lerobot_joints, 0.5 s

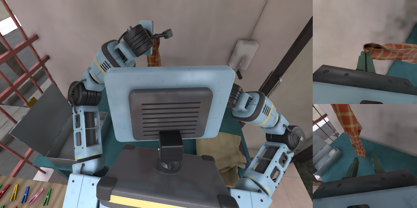R joints 140 41 -59 119 83 -74 41, 514 -68 1082, 61 58 -55, 68 -73 -1, 38. L joints 158 21 -58 85 52 -98 -38, 604 128 1285, 94 0 -33, -33 -3 -94, 2. Torso joints 229. Base. Camera -32 17 1569, 67 8 -74, 14 -99 2
{"right_j1.pos": 140.2, "right_j2.pos": 41.1, "right_j3.pos": -59.1, "right_j4.pos": 118.9, "right_j5.pos": 82.7, "right_j6.pos": -74.3, "right_j7.pos": 40.7, "right_grip.pos": 35, "left_j1.pos": 158.3, "left_j2.pos": 21.1, "left_j3.pos": -58.4, "left_j4.pos": 84.6, "left_j5.pos": 51.8, "left_j6.pos": -98.4, "left_j7.pos": -38.0, "left_grip.pos": 2, "t1.pos": 229.4, "forward.pos": 0.0, "left.pos": 0.0, "turn_left.pos": 0.0}

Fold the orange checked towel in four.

{"right_j1.pos": 137.1, "right_j2.pos": 36.2, "right_j3.pos": -58.5, "right_j4.pos": 114.9, "right_j5.pos": 79.1, "right_j6.pos": -65.0, "right_j7.pos": 36.1, "right_grip.pos": 32, "left_j1.pos": 158.2, "left_j2.pos": 21.2, "left_j3.pos": -58.4, "left_j4.pos": 84.8, "left_j5.pos": 51.7, "left_j6.pos": -98.4, "left_j7.pos": -37.9, "left_grip.pos": 0, "t1.pos": 230.1, "forward.pos": 0.0, "left.pos": 0.0, "turn_left.pos": 0.0}
